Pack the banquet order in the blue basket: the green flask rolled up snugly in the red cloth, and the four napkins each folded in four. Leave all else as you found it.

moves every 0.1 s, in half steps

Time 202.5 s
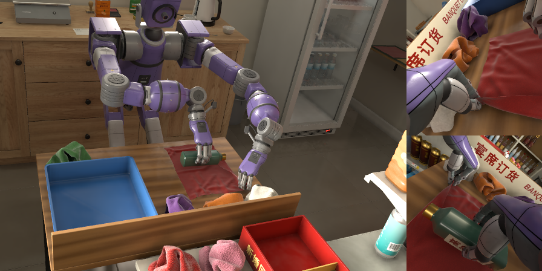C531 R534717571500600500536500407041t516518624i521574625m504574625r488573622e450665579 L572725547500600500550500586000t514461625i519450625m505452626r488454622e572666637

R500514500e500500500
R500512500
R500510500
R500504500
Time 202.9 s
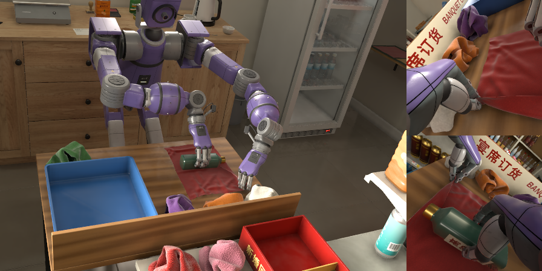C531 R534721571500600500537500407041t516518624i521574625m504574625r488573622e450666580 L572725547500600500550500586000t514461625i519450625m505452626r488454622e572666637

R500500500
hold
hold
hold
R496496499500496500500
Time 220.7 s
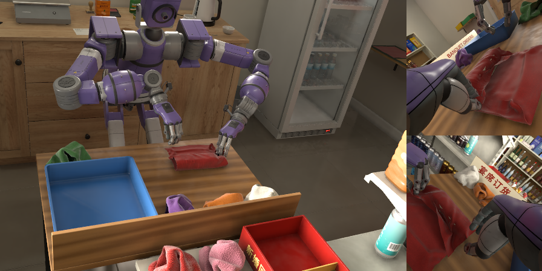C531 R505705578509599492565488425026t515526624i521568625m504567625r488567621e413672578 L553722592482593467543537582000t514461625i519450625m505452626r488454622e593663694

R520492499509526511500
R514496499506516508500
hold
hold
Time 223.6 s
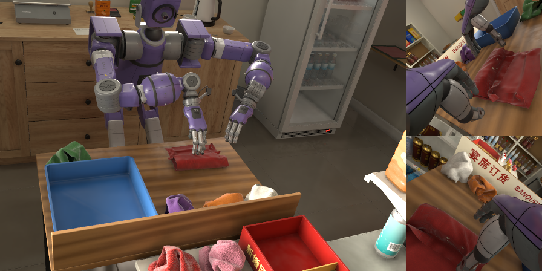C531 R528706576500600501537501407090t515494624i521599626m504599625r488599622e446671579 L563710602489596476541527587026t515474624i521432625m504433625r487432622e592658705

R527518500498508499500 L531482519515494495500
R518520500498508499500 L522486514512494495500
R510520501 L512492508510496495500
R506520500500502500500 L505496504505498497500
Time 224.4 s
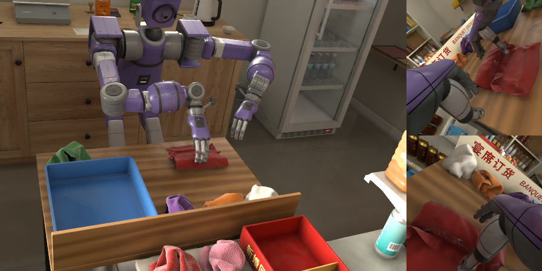C531 R532716576500600500533500406090t515494624i521599626m504599625r488599622e450675582 L567708605493598484539518591026t515474624i521432625m504433625r487432622e592656706

R499530502
R499532502
R500520500
hold
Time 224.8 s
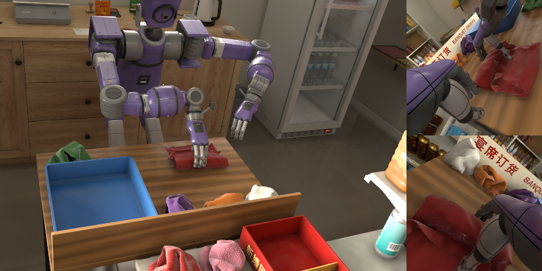C531 R531721576500600500533500406090t515494624i521599626m504599625r488599622e449678582 L567708605493598484539518591026t515474624i521432625m504433625r487432622e592656706

hold
hold
R498496506
R496494510
R495490512
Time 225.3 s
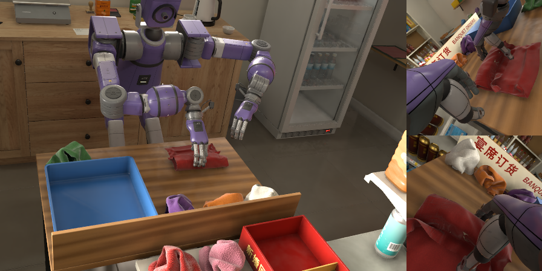C531 R531720578500600500533500406090t515494624i521599626m504599625r488599622e449678582 L567708605493598484539518591026t515474624i521432625m504433625r487432622e592656706

R496490510
R498488509
R496488510
R496488510
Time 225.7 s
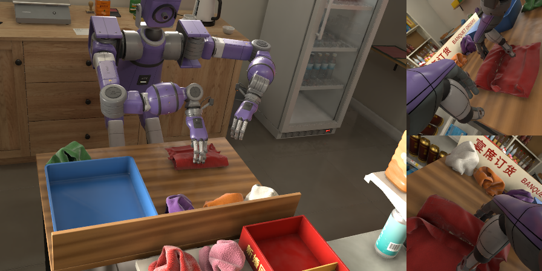C531 R530718579500600500533500406090t515494624i521600626m504600625r488599622e449677582 L567708605493598484539518591026t515474624i521432625m504433625r487432622e592656706

R496490510
R498490511
R497492513i500499500
R495492512
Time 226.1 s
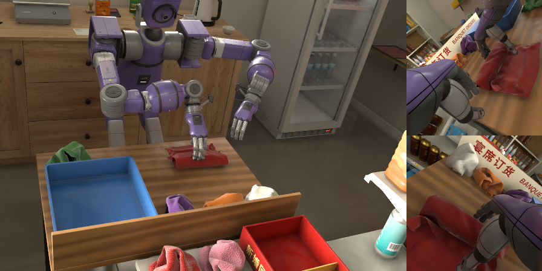C531 R530716582500600500533500406090t515494624i521600625m504600625r488599622e449677582 L567708605493598484539518591026t515474624i521432625m504433625r487432622e592656706

R495492512m500499501
R494492513i500498500
R495494515
hold
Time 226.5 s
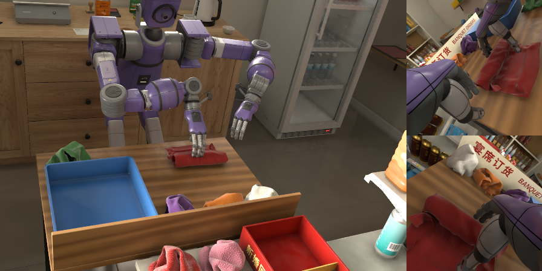C531 R529714584500600500533500406090t515494624i521599625m504599626r488599622e450677582 L567708605493598484539518591026t515474624i521432625m504433625r487432622e592656706

hold
R500500500
Rm500500499
R500500503e501492498
R498496509e501486496
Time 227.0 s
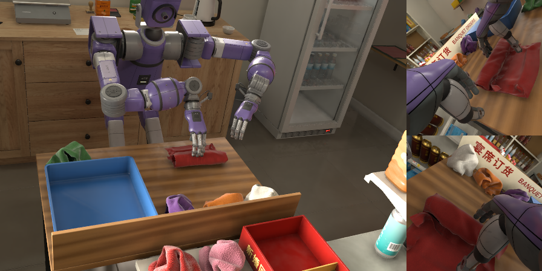C531 R529714585500600500533500406090t515494624i521599625m504599625r488599622e450676582 L567708605493598484539518591026t515474624i521432625m504433625r487432622e592656706

R493494518e501484496
R492494522e503484497
R492494522e503484497
R495496515
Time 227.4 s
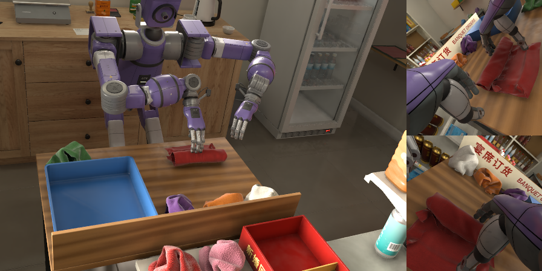C531 R527713589500600500533500406090t515494624i521599625m504600625r488599622e450673581 L567708605493598484539518591026t515474624i521432625m504433625r487432622e592656706

hold
hold
hold
R497500513e504486498
R492500525e504474495
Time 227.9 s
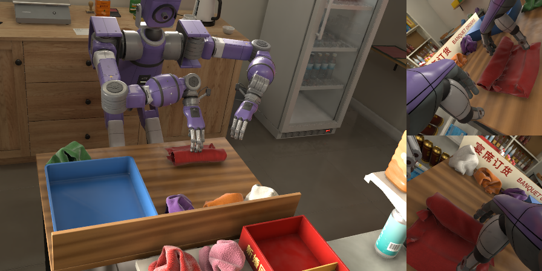C531 R527713589500600500533500406090t515494624i521599625m504600625r488599622e450672581 L567708605493598484539518591026t515474624i521432625m504433625r487432622e592656706

R489502531e507468495
R491502529i500500501e505474497
R491504526i500501500e508478499
R492506522e506482500
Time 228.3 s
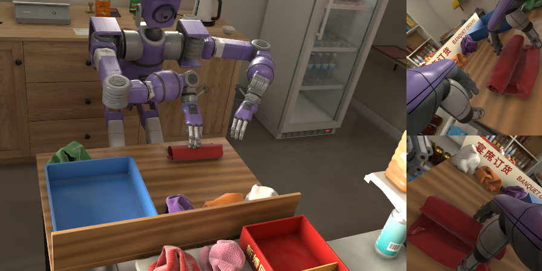C531 R525713596500600500533500406090t515494624i521599626m504600625r488599622e452666580 L567708605493598484539518591026t515474624i521432625m504433625r487432622e592656706

R495504515
hold
hold
hold
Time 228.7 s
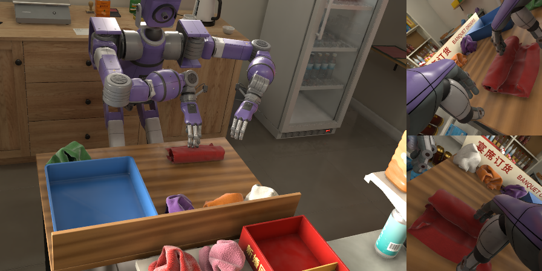C531 R524713598500600500533500406090t515494624i521599625m504600625r488599622e452665580 L567708605493598484539518591026t515474624i521432625m504433625r487432622e592656706

hold
R500500497t500501500i500499500m500499500
R502492491t500505500i500495500m500494500r500496500
R503482481i500495500
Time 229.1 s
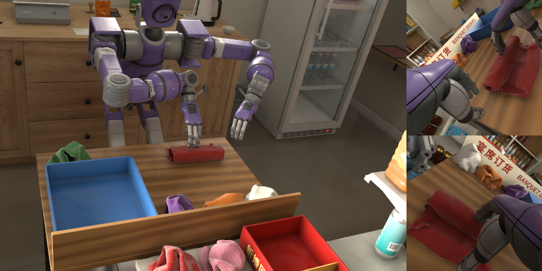C531 R524713597500600500533500406086t515496625i521597625m504598625r488598622e452665580 L567708605493598484539518591026t515474624i521432625m504433625r487432622e592656706

R505486467t500505500i500495500m500494501r500496500
R505496454t500505500i500496500m500496501r500496500
R506506450t500503500i500498500m500499500r500495500
R505512451t500509501i500495501m500497500
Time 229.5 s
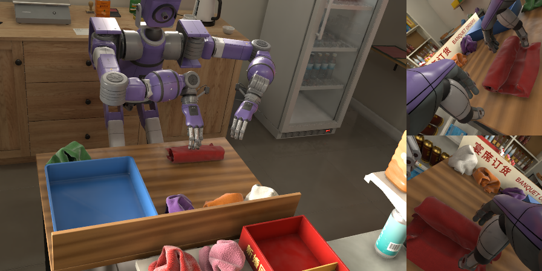C531 R525711589500600500533500406074t515502624i521591625m504592626r488592622e449663579 L567708605493598484539518591026t515474624i521432625m504433625r487432622e592656706

R502528464t500501500i500499500m500499500e487506497
R501542477t500507500i500496500m500498500e494514500
R502550489t500497500i500501500m500500499e497522503
R501550496t500497500m500500499e499526504
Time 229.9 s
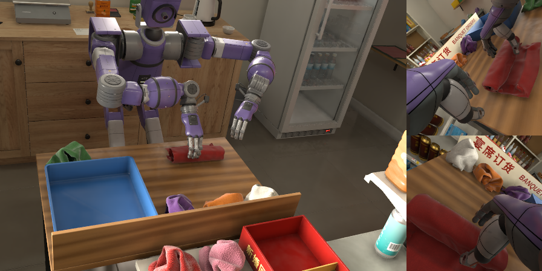C531 R526719583499600500533500406066t515507625i521588626m504590625r488591622e447666579 L567708605493598484539518591026t515474624i521432625m504433625r487432622e592656706

R500532500i500502500m500501500
R500514503
hold
hold
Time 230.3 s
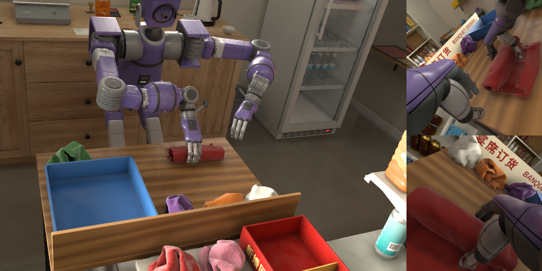C531 R526723584500600500533500406072t515504625i521590626m504591625r488591622e447669579 L567708605493598484539518591026t515474624i521432625m504433625r487432622e592656706

Ri500499499m500497500r500498500
R500500497t500506499i500497499m500495500r500496500
R501500496t500508500i500496500m500495500r500496500
R502500494t500503499i500494500m500495500r500496500
R504498493i500498500m500499500r500496500
